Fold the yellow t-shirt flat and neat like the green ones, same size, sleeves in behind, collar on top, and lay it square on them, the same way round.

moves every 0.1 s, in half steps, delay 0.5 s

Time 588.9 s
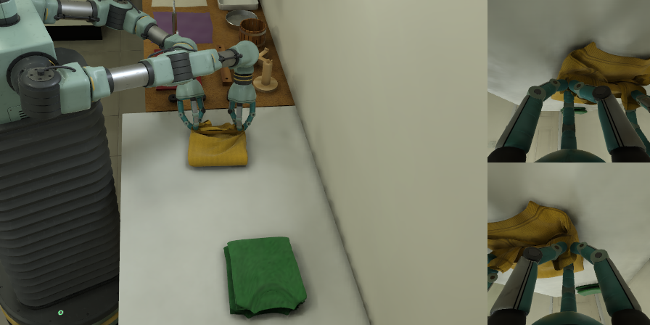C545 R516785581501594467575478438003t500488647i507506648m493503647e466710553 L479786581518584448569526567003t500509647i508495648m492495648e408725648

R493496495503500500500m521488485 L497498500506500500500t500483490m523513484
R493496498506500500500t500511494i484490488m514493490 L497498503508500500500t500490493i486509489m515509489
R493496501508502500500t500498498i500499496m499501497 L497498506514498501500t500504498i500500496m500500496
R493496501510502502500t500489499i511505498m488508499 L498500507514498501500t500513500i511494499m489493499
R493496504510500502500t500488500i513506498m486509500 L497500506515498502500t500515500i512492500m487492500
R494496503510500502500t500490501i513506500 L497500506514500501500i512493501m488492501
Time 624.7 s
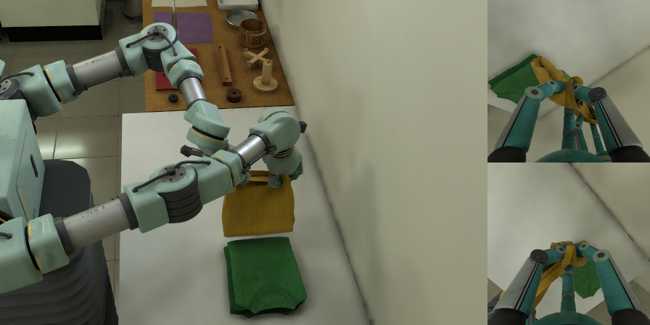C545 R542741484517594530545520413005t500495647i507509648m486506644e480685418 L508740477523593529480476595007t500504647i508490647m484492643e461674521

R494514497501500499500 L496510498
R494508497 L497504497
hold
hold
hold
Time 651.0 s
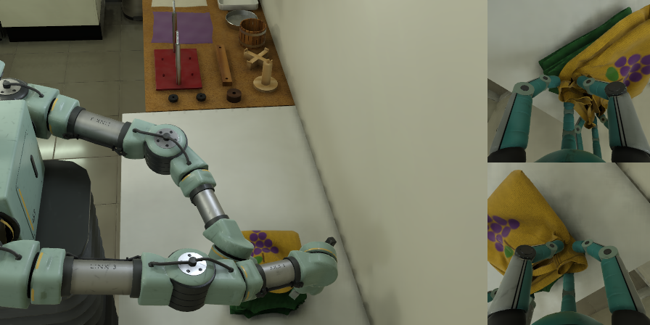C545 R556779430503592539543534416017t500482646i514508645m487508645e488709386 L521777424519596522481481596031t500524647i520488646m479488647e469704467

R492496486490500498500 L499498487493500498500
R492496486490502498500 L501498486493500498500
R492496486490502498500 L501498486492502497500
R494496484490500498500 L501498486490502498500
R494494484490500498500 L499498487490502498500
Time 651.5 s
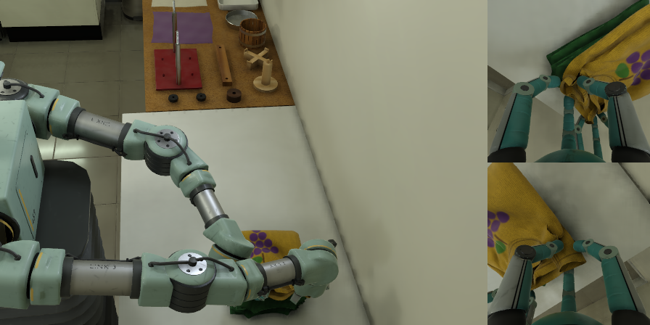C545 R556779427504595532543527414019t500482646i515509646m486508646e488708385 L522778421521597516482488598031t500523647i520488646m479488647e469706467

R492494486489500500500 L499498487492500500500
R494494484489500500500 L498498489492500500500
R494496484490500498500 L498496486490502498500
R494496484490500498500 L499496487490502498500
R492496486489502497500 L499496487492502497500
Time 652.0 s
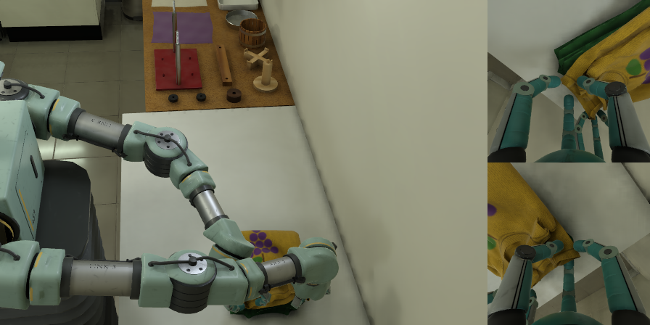C545 R557779423505597525543520412019t500482646i515509646m486509646e488707385 L522778417522597509483494598031t500523647i520488646m479488647e469707468

R493496487490502498500t500495501i505503501m494503501 L498498489493500498500
R492496491493500498500 L498496491
Rm495503500
Ri502501500 L499496501497500500500
R492494500
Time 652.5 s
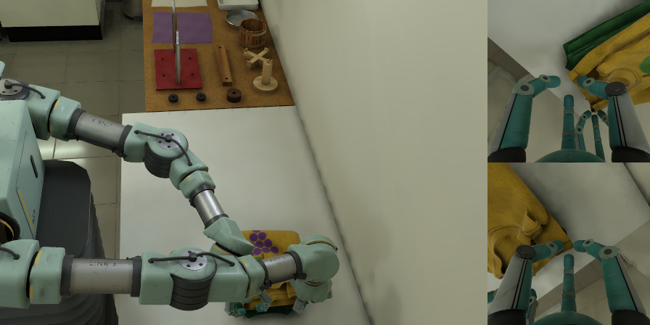C545 R557779419506598517543513410019t500482646i515509646m486509646e488706386 L523778413523597503484501599031t500523647i520488646m479488647e469708468

hold
hold
hold
R489496502 L494498503
R489494502
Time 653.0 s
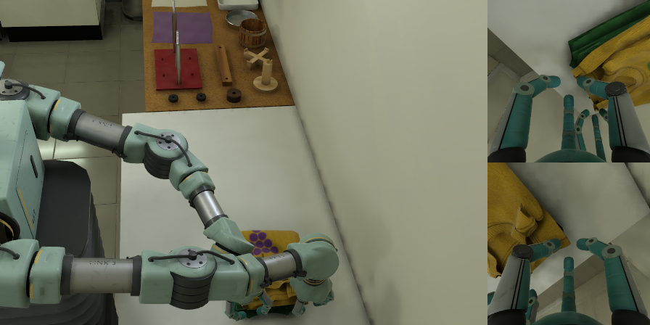C545 R558779418507599514543510410030t500477647i520512647m480512647e488705386 L523778412523597500484504599031t500523647i520488646m479488647e469709469

R487494501
hold
hold
hold
R493488501501504501500 L497488503503500500500
R492478500503506503500 L496480504504498499500
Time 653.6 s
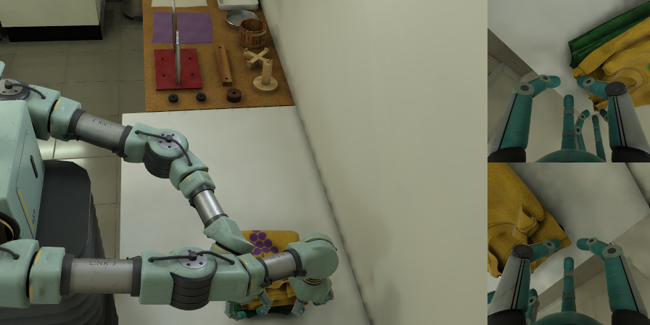C545 R557779418507599514543510410030t500477647i520512647m480512647e488705385 L523778412523597500484504599031t500523647i520488646m479488647e469709469

R490470501506508503500 L496472504506498497500
R489466502506508503500 L494470505506496497500
R487466507506510503500 L495468507507496499500
R487466509507512505500 L495470510508496500500
R485466511507512505500 L495470515510496499500
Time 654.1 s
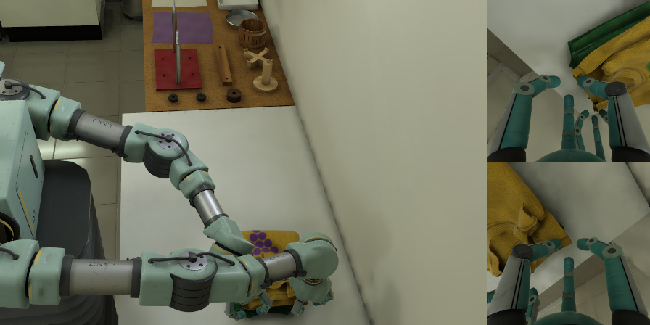C545 R557778418506599514541511409031t500477647i520512647m480512647e489704384 L523777412523597501483503599031t500523647i520488646m479488647e469708468

R484470515508512506500 L494472520510496499500
R484472521508512506500 L493474522510496499500
R483476523508514506500 L493478525510496499500
R483478526507514505500 L492482529510496499500
R483482529507512505500 L493484531509496498500
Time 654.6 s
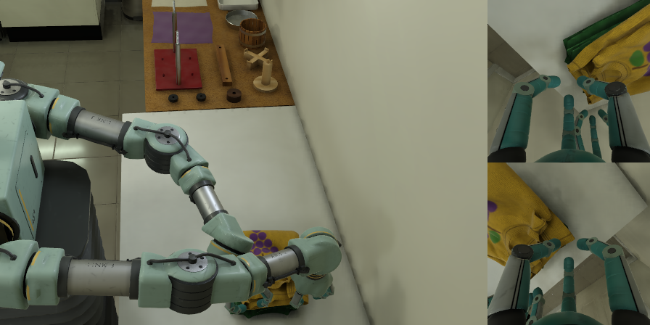C545 R556771420504598519533516407031t500477647i520512647m480512647e489700380 L523771414524597508481497598031t500523647i520488646m479488647e469703467

R482486530507510505500 L493488534509494498500
R483490532507510505500 L493490531507496499500
R483494529506510503500 L495494529507496499500
R485496525504508504500 L495496527506498500500
hold
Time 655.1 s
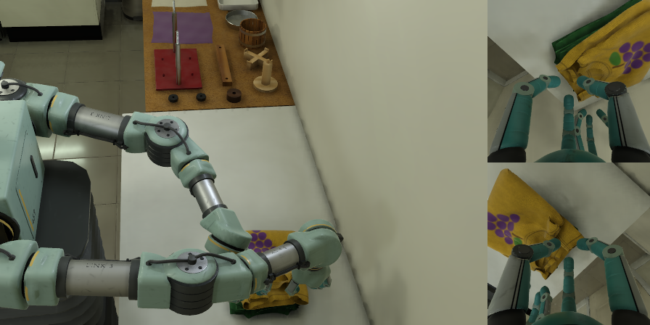C545 R554766425502597524523523405031t500477647i520512647m480512647e489698379 L522767419525596516477490597031t500523647i520488646m479488647e470698469

R491496508501502501500 L495496510
hold
R493496501
hold
hold
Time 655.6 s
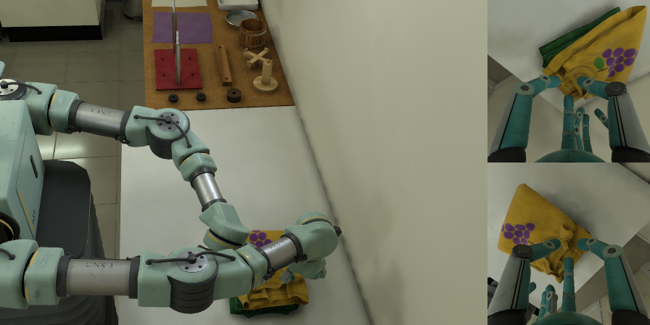C545 R551765431500596528516528405031t500477647i520512647m480512647e489698380 L521766425525595521475485596031t500523647i520488646m479488647e471696473

R494496500500502500500t500497500i502501500m498501500 L496498501500502500500t500502500i502499500m498499500
R494496500500504500500 L497498500501504501500
R493496501500506503500 L499498501504508502500m499499500
R494496503501510504500 L499496501504512502500
R494498503503514506500 L498496504504518504500
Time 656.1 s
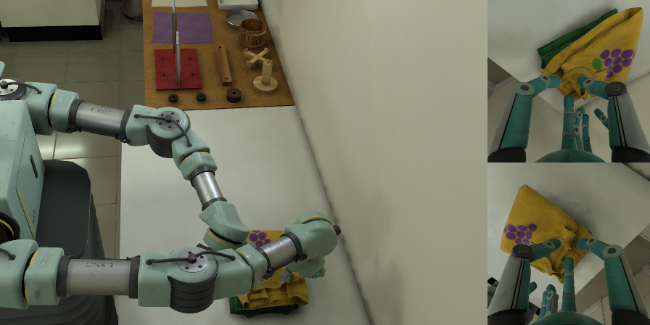C545 R551765431501596528515528405031t500477647i520512647m480512647e489698380 L521766426525595521475485596031t500523647i520488646m479488647e471696473

R494498503504518507500 L498496504505522506500
R493498501502520509500 L500496503507526507500
R494496500504522510500 L499496501510530507500
R493496501504524510500 L500496503511532509500
R493496501505526512500 L500498503509534510500
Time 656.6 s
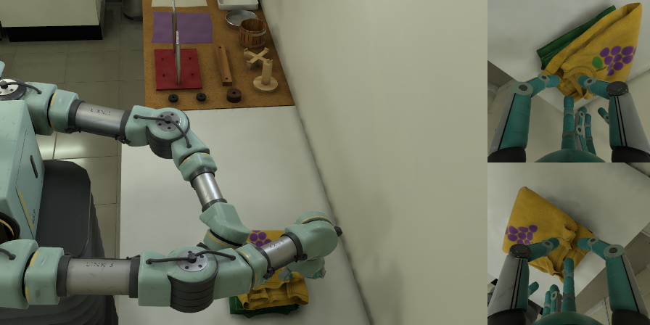C545 R551765431500596529509529405035t500474647i522513647m478513647e489698380 L521766425525595522482483597035t500525647i522487646m478487647e471696472

R493496501504528513500 L500498503511536512500
R493498501504530513500 L500498503511538512500
R493498504504530513500 L500498503512540510500
R493500501504532513500 L500498503512540510500
R493500501505532514500 L500500503512542510500
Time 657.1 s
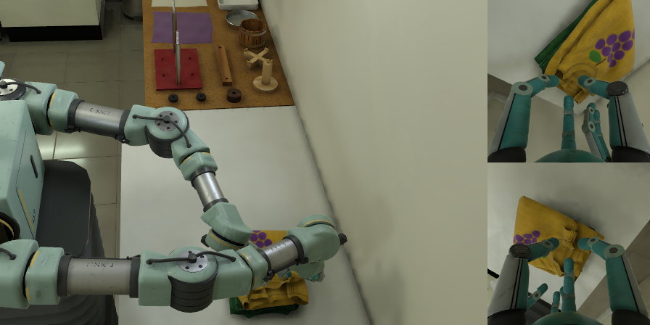C545 R551765431498595532490532406035t500474647i522513647m478513647e489699380 L522766426523595523506475597035t500525647i522487646m478487647e470694470

R492502500505532514500 L500500503511542512500
R493502501507532513500 L500504503511542512500
R493502501505532512500 L500504503511540512500
R491504502505530512500 L500506503512538510500
R490504501504528513500 L499506501512538510500
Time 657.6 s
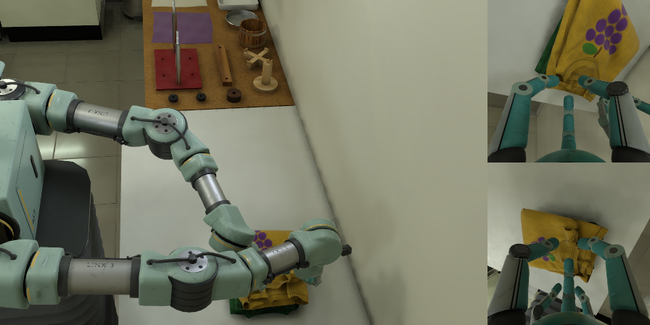C545 R551766432496593536464532412035t500474647i522513647m478513647e489700381 L522766426522594525538469587035t500525647i522487646m478487647e470693468

R492506500504528513500 L500506503511536509500
R493506501502526511500 L500506503509534510500
R493508501504524510500 L498508504508530509500
R491508502504520510500 L497508503508526509500
R493508501504518507500 L497508503508522506500
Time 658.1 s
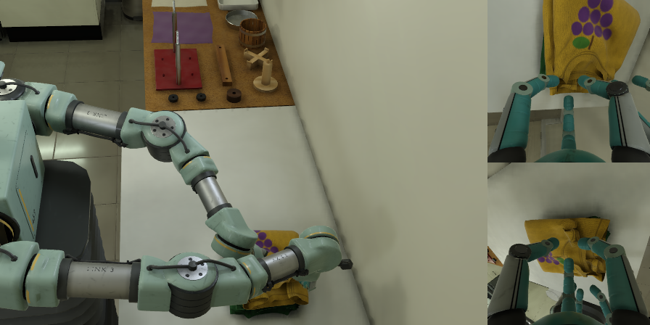C545 R551767432496591541441531425035t500474647i522513647m478513647e489702379 L523768426521594527566466568035t500525647i522487646m478487647e469693465

R493506501503516506500 L499510501507520505500
R493506501501512504500 L498510504504516504500
R493508501501508504500 L497510503503512503500
R491508502 L497508503
R493508501500502500500 L496510501
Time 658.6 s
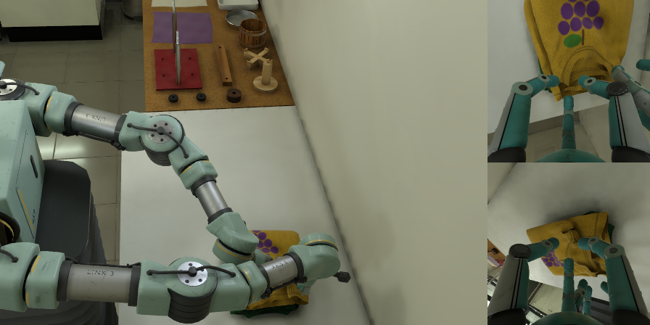C545 R551769432496590544426527438035t500474647i522513647m478513647e489704378 L524770426521594528582468548035t500525647i522487646m478487647e469694463

R493506501 L496510501
R493508498 L496510501
R493508501 L497508503
R493506501 L497508503
R493506501 L497508503
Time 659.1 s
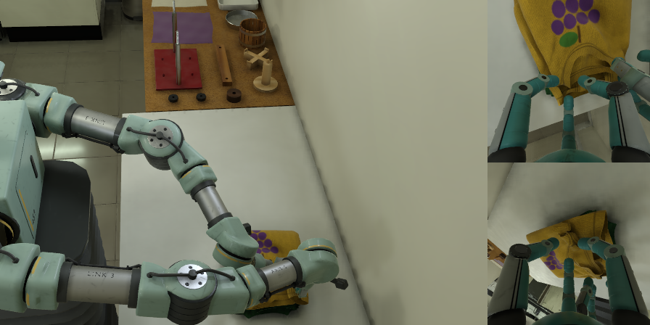C545 R551772433496589545422525443035t500474647i522513647m478513647e489706378 L524773427521593529586468540035t500525647i522487646m478487647e469696462

R492506500 L497508503
R492506500 L497506503
R493504501 L496504501
R494502500 L494504503
R493502501 L496504504
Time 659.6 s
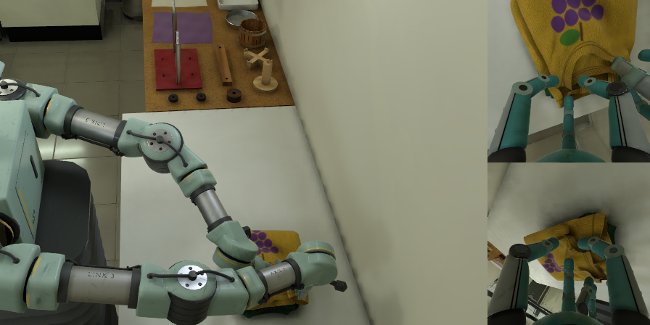C545 R551774433496589545422526443035t500474647i522513647m478513647e488707379 L524776426521593529586468540035t500525647i522487646m478487647e468698461

L496504504
R493500501
hold
L496498501
hold
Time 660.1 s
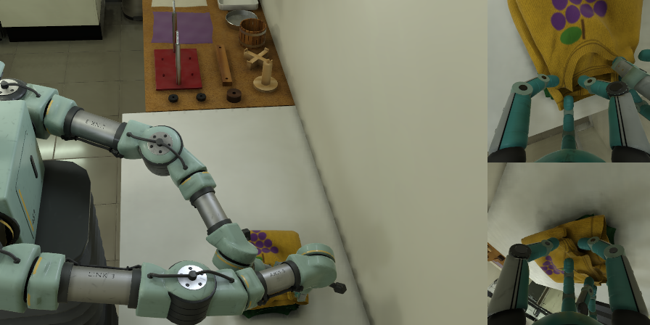C545 R551776432496589545422525443035t500474647i522513647m478513647e488709380 L524778426521593529586468540035t500525647i522487646m478487647e468700461

L497498503
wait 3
R491498505t500506500i495497500m504497500 L496498504t500495500i496502500m504503500
R491500508 L495498507
R491502511t500506500i495497500m504497500 L495500510t500495500i496502500m505503500
R491500511503500500500t500506500i495497500m505498500 L494500511503500500500t500495500i496503500m505503500
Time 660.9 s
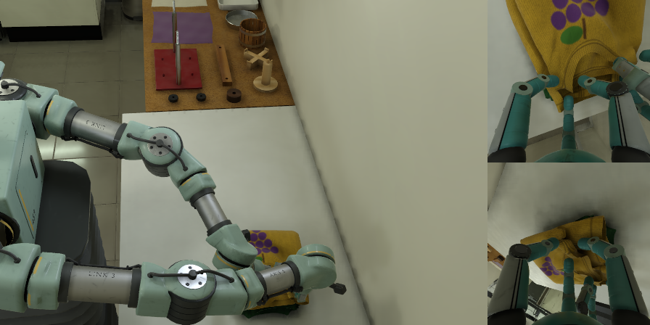C545 R551777432496589545422526443035t500474647i522513647m478513647e488709380 L524778426521593529586468540035t500525647i522487646m478487647e468700461

R491500511t500506500i495497500m505498500 L493500510t500495500i496503500m505503500
R491500511t500506500i495497500m505498500 L494500508t500495500i496503500m505503500
R491500511t500506500i495497500m505497500 L494498508t500495500i496502500m505503500
R491500511t500506500i495497500m504497500 L495498510t500495500i496502500m505503500
Rt500506500i494497500m505497500 Lt500495500i496502500m505503500
Rt500506499i494496499m505497499 Lt500495500i495503500m506503500
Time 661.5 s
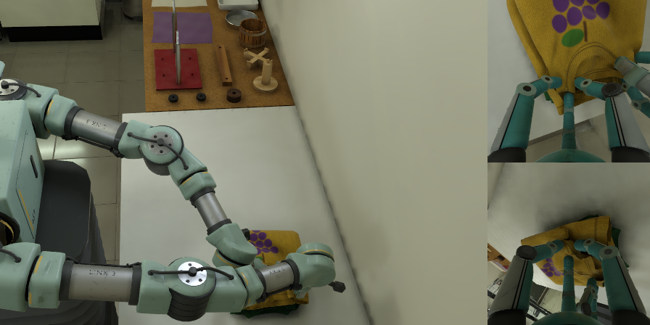C545 R551778435496589546422526443019t500484647i515509647m484509647e488710382 L524779428521593530586468540020t500517647i517491647m485491647e468700462

Rt500506499i494496499m505497499 Lt500495500i495503500m506503499
Rt500507499i493495498m505497499 Lt500494500i495503500m506503499
Rt500502499i497498498m505497499 Lt500493499i494503499m507504498
Rm506496499 Lt500497499i493504499
R490496501t500507496i492494495m506496496 Lt500495497i495503497m505504497
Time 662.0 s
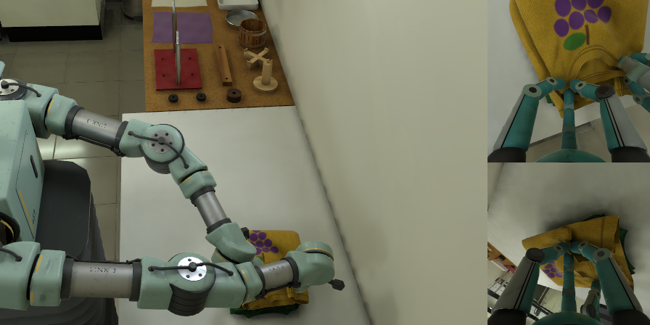C545 R551778437496588546422526443004t500491648i508506648m490506647e488710385 L523779429521593530586468540006t500510647i511494647m491495648e469700463

Rt500514493i483490490m513492491 Lt500488494i487508492m513508492
Rt500520489i476486484m520489485 Lt500481490i480512486m521512485
Rt500521488i475485482m522487483 Lt500478488i476514483m525515482
Rm522487484
hold
hold
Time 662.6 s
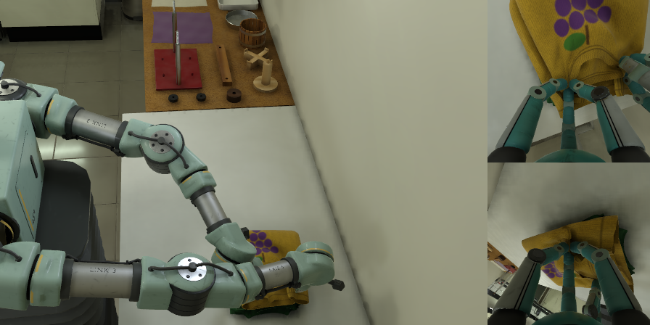C545 R551778436496588546422526444002t500492648i508505648m492505648e488710385 L523779429521593530586468540004t500509648i509495649m492495649e469700463

R492492500 L496494501
R492490497 L496492501
R492486497 L497488500
R492486494 L497486500
R493484495 L497484497497500500500
R493484495 L497484497
R492484497 L497486500
R492486497 L497488500
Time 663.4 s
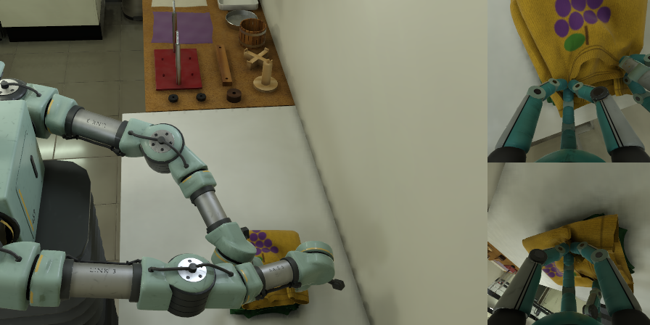C545 R551778436496588546422526443001t500493648i508506648m492505648e488710384 L523779429521593530586468540002t500508648i509494648m493495648e469700463

hold
L497494500
L497496503
hold
hold
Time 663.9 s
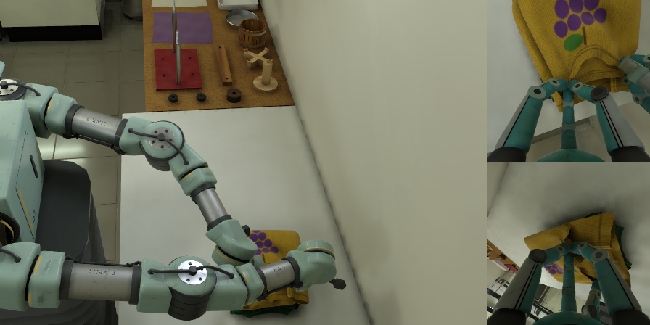C545 R551775435496589546422526444001t500493648i508506648m492505648e488708381 L523776428521593529586468540002t500508648i509494648m493495648e469698463

R493496498 L497496500499500499500
R493496495 L497496497
R495496491497500500500 L497496494496502498500
R495496488494502500500 L497496494
R495496488 L498498491494500500500
R495498488493500498500 L498498491
R496498487 L498498491496500498500
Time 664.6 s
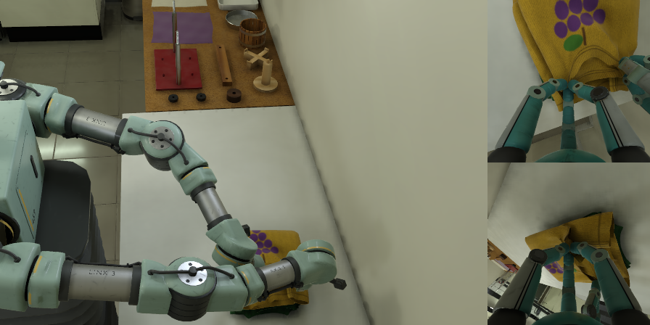C545 R551775435496588546422526443001t500493648i508506648m492505648e488708381 L524776428521593529586468540002t500508648i509494648m493495648e469698463

R496496490494500497500 L498496491496502498500
R496496490496500498500 L497496494
R493496493496500498500 L497496494497500500500
R493496495
hold
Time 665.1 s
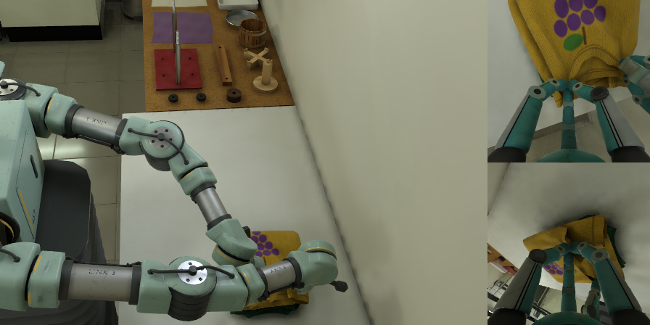C545 R552775432496590543422524443001t500493648i508506648m492505648e488708382 L524776425521594526586469541002t500508648i509494648m493495648e469698463

hold
hold
R492496497497500500500 L497498500
R492496494 L497498497497500500500
R493496490496500498500 L497498494496502498500
